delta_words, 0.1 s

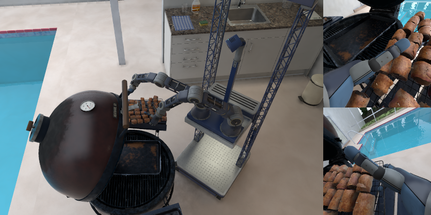R -289 1617 1567, 14 38 -92, -91 41 4, 81, tips 101 10 46, 23 120 81, 5 92 105, -8 52 103. L -81 1639 1357, -34 80 49, 33 -39 86, 24, tips 101 -10 46, 18 -54 106, 4 -40 97, -9 -34 91. Camera 2016, 0 74 68, 100 0 0

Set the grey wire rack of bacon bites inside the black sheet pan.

R left 4 up 1 near 33 tipaway 1 cw 1 tipright 1t500499500i500500500m500500500r500493499 L left 5 up 3 near 35 tipaway 1 tipright 1 close 1t501500500i500501500m501503498r502508492
